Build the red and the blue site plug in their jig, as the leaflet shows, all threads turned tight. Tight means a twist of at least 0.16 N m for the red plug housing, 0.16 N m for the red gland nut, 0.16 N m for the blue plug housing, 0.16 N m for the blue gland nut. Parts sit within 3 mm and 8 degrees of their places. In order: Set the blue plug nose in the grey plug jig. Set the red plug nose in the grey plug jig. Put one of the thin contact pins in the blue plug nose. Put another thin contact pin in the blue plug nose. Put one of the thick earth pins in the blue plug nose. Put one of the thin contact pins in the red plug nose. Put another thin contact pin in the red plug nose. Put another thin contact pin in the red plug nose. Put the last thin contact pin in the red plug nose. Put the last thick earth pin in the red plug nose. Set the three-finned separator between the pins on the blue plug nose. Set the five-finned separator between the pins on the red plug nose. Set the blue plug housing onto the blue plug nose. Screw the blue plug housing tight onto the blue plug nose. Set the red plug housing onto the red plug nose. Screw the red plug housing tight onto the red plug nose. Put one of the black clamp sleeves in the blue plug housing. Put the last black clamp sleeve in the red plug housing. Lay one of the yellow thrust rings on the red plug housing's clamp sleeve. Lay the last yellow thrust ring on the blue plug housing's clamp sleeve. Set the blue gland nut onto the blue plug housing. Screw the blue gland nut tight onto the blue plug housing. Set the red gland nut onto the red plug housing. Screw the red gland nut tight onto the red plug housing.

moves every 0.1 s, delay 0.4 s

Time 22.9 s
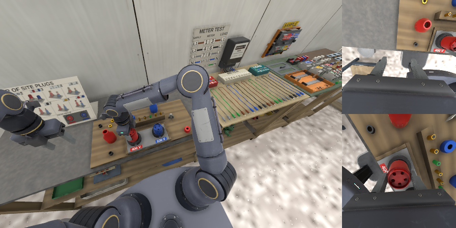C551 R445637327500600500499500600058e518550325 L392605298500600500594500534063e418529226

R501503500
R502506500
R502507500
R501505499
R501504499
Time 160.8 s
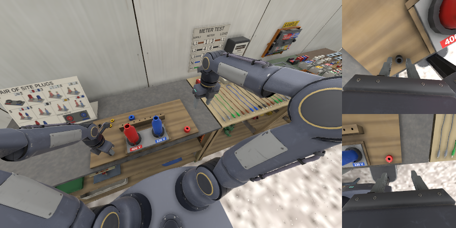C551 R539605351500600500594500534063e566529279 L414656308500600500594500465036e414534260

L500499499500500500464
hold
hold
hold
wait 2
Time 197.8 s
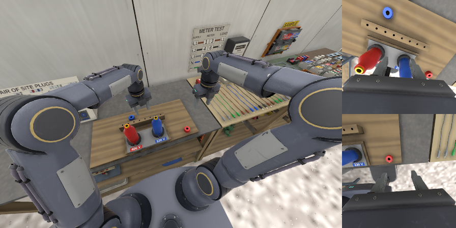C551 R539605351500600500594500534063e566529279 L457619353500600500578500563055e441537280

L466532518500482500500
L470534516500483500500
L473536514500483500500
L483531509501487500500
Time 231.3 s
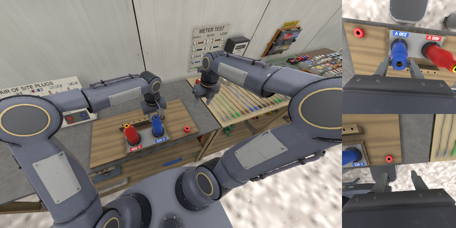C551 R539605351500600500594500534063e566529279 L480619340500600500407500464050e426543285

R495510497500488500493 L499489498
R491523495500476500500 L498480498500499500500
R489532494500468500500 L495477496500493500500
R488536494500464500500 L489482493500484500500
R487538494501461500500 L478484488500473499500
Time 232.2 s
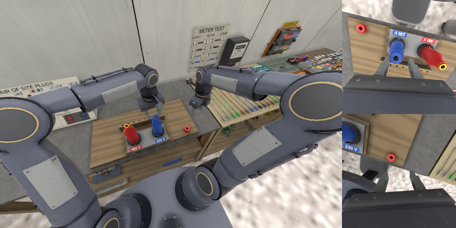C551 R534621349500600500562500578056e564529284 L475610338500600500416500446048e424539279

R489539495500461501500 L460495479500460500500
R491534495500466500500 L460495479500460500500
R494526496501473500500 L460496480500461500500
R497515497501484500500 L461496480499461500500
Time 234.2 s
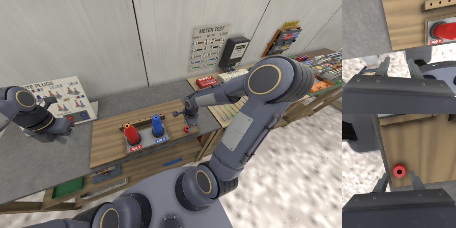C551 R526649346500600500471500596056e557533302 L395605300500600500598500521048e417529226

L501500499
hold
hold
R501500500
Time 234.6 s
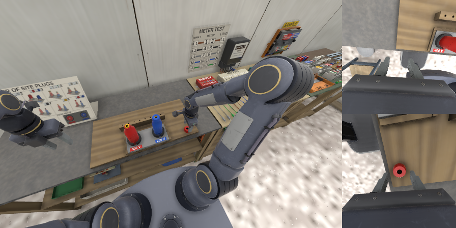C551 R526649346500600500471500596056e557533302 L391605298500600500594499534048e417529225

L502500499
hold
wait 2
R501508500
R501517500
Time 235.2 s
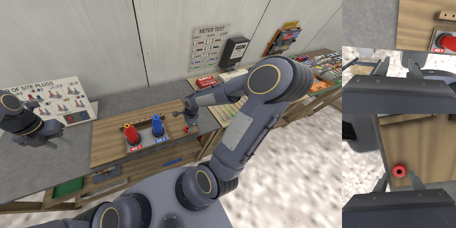C551 R526649346500600500471500596056e557533302 L392605298500600500594500534048e417529225

R501521500 L500499500
R500519500
R500513499
R500506499
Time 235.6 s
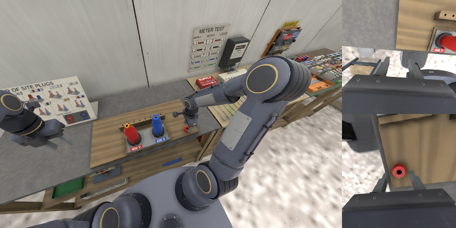C551 R527653347500600500471500596056e556534305 L392605298500600500594500534048e417529225

R500501499
hold
hold
R501500499500500500460
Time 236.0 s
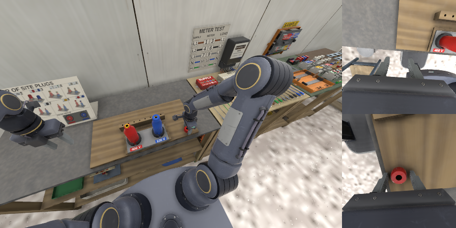C551 R527659346500600500471500596056e554536310 L392605298500600500594500534048e417529225

R501500499500500500460
R501499499500500500460
R500499500
R500499500500500500460
R500500499500500500490
R500499499500500500490
R500499499500500500490
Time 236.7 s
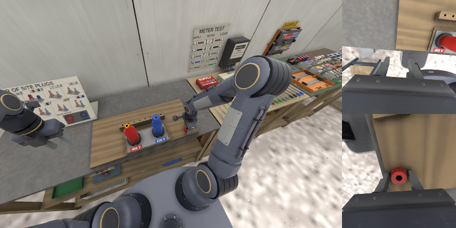C551 R527659346500600500471500596040e554536310 L392605298500600500594500534048e417529225

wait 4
R501488499500497500500
R500474499500493500500
R497460499501487501500
R494454497500483500500
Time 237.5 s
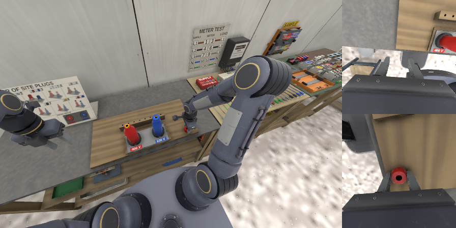C551 R526659347500600500471500596040e554536310 L392605298500600500594500534048e417529225

R489452496500481500500
R485453496500481500500
R481457495500482500500
R476459494499481500500
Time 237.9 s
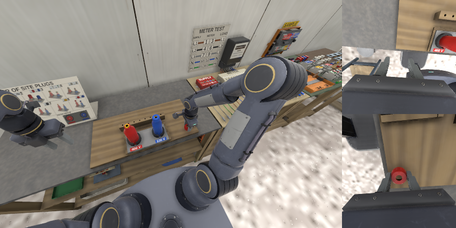C551 R526647346500600501459499591040e559532299 L392605298500600500594500534048e417529225

R470462492499481500500
R466465491500481500500
R462470489500481500500
R458474489500480500500
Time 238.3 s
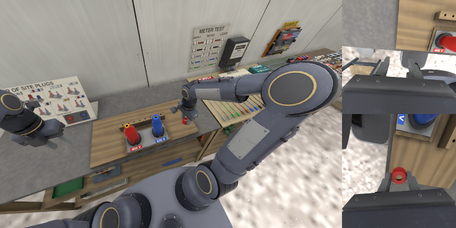C551 R519628345500600501437499577040e561530291 L392605298500600500594500534048e417529226

R454478488500480500500
R451481488500480501500
R450486487500480501500
R450490487500480501500
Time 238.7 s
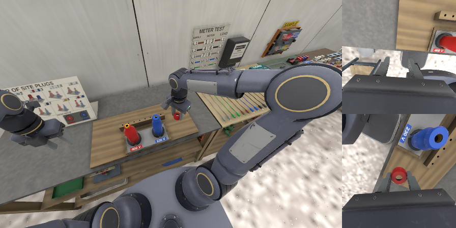C551 R504615341500600500418500557040e558530293 L392605298500600500594500534048e417529226

R451494487500480500500
R450497487500480500500
R450500487500480501500
R451502487500481501500
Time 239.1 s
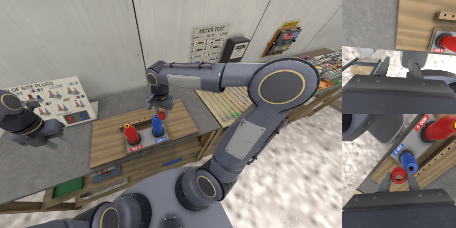C551 R484608337500600500405500531040e549531301 L392605298500600500594500534048e417529226

R453505488500481501500
R455508489500482500500
R467510491501486500500
R478510493501490501500
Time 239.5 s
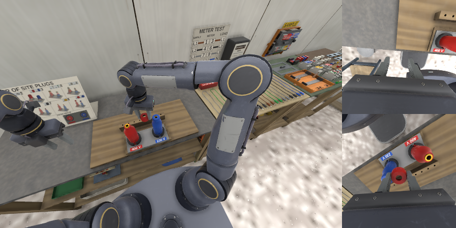C551 R463607332500600500400500503040e535535309 L392605298500600500594500534048e418529225

R490506497
hold
hold
R502499499500500500500
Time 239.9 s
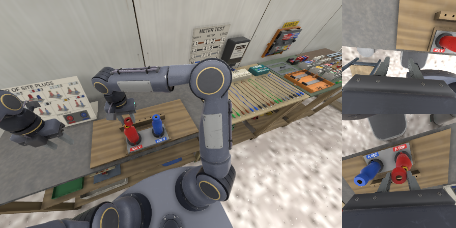C551 R447611328501600500402501480040e522539313 L392605298500600500594499534048e418529225

R501500499
R501503499
R501506500
R502508500
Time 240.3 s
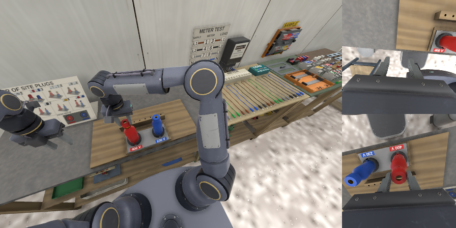C551 R445612328500600500403500477040e521539314 L392605298500600500594499534048e418529225

R502508500
R502508499
R501506499
R501505500
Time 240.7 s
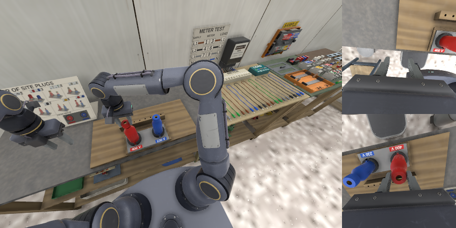C551 R445614328500600500403500477040e521540314 L392605298500600500594499534048e418529225

R502504500
R502503499
hold
R501500499
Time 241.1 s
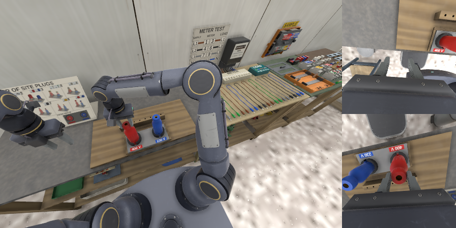C551 R445617328500600500403500477040e520540315 L392605298500600500594499534048e418529225

hold
R501500499500501500500
R501500499500507500500
R501501499500517500500
R501501499500533500500
R501501499500546500500
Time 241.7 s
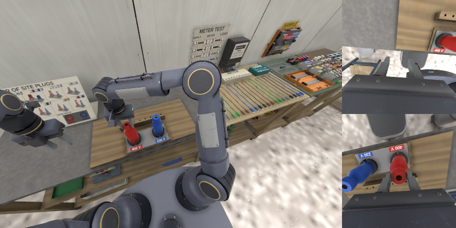C551 R445618328500600500402500479039e520541315 L392605298500600500594499534048e418529225

R501501499500554501500
R501501499500556500500
R501501499500555500500
R501501499500554500500
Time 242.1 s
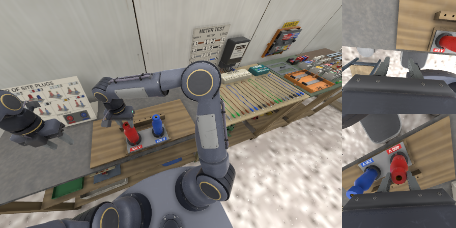C551 R445618328500600500402500519039e519539312 L392605298500600500594499534048e418529225

R501501499500555500500
R501501499500557500500
R501501499500555500500
R501501499500555500500
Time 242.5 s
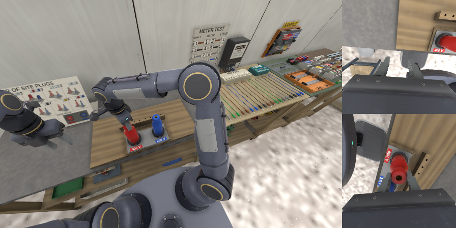C551 R445618328500600500442500582039e517537307 L392605298500600500594499534048e418529226

R501501499500555500500
R501501499500556500500
R501501499500556500500
R501501499500556500500
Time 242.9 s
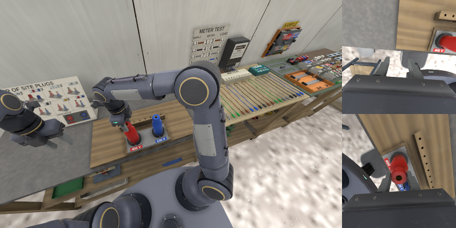C551 R445618328500600500517500599039e515535302 L392605298500600500594499534048e417529226

R501500499500555500500e491497483
R501500500500555500500
R501500500500554500500
R501500500500555500500
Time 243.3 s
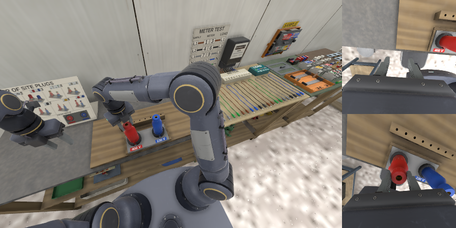C551 R445618328500600500582500558039e512534297 L392605298500600500594499534048e418529226

R501500499500555500500
R501500499501556500500
R501500499501555500500
R502500500500554500500
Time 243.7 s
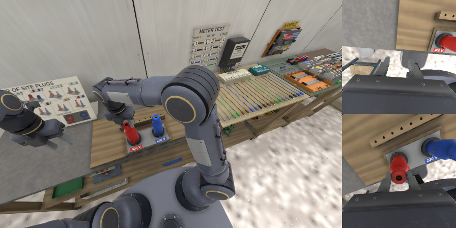C551 R445618328500600500599500484039e509533290 L392605298500600500594499534048e418529226

R502500500500554500500
R502500499500551500500
R501500499500533500500
hold
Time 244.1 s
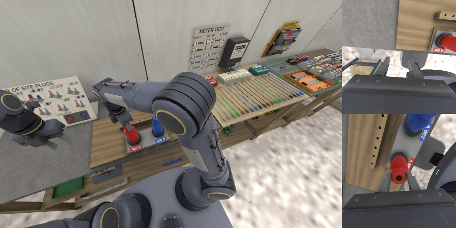C551 R445618328500600500559500419039e505533284 L392605298500600500594499534048e418529226

hold
hold
R502500499500500500510
hold
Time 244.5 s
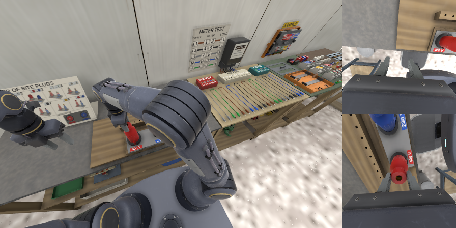C551 R445618328500600500514500401039e502534280 L392605298500600500594499534048e418529226

hold
hold
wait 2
R501499500500488500500
R501499500500467500500
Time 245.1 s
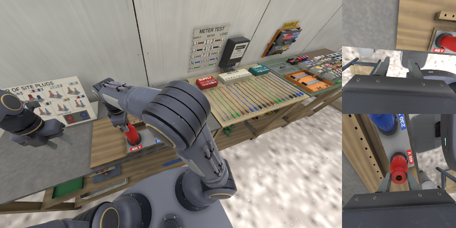C551 R445618328500600500514500401049e502534280 L392605298500600500594499534048e418529226

R501499500500450500500
R501499499500445501500
R501499499500444501500
R502499499500443500500
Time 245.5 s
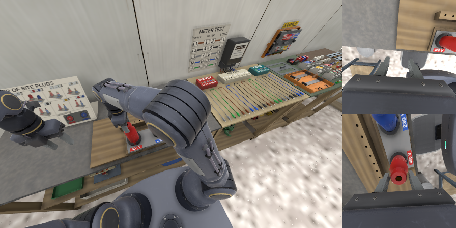C551 R445618328500600500534500406049e504534282 L392605298500600500594499534048e418529226

R502500499500444500500
R501499499500444500500
R501499499500443500500
R501499499500444500500
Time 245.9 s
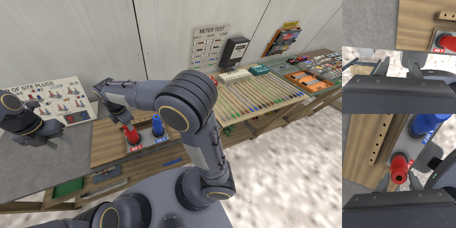C551 R445618328500600500591500458049e508533289 L392605298500600500594499534048e418529226

R501500500500443500500
R501499500500444500500e505502511
R501499499500445500500
R501499499500443500500
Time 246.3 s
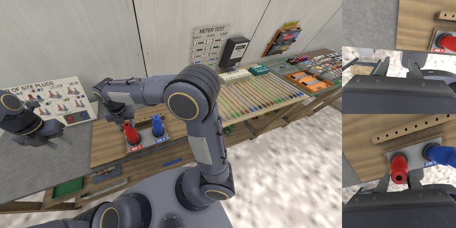C551 R445618328500600500593500536049e512534295 L392605298500600500594499534048e418529226

R502500499500444500500
R502500500500444500500
R502499499500444500500
R501499499500444500500
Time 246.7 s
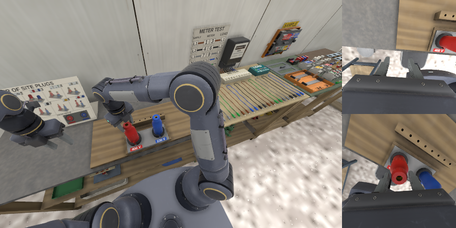C551 R445618328500600500539500592049e514535300 L392605298500600500594499534048e418529226

R501499499500444500500
R501500499500444500500
R501500499500444500500
R501500499500443500500
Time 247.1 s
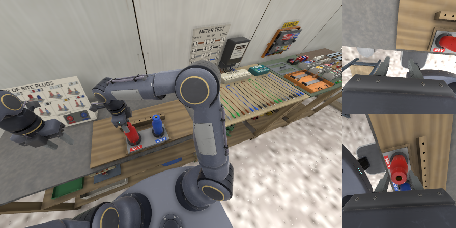C551 R445618328500600500461500592049e517536306 L392605298500600500594499534048e418529225

R501499500500444500500
R501499500500444500500
R502499500500455500500
R502500499500478501500
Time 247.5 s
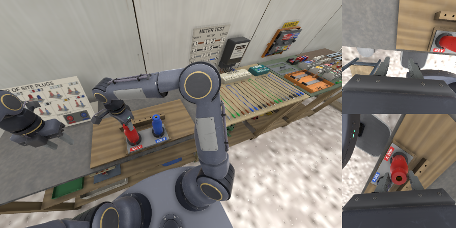C551 R445618327500600500407500536049e519539311 L392605298500600500594499534048e418529225

hold
R501499499
R500499499500501500460
R501499499500500500460
